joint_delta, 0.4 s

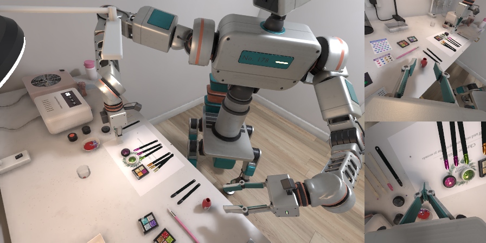R joints 38 100 -45 118 113 -82 100, 398 -561 17, 0 0 -100, 82 58 0, 0. L joints 71 9 -58 69 -101 72 -76, 638 -133 87, -8 -86 -50, -100 9 0, 56. Torso joints 191. Camera 923 -325 633, -75 3 -66, -7 99 11

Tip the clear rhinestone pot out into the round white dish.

R507515517495533479490500
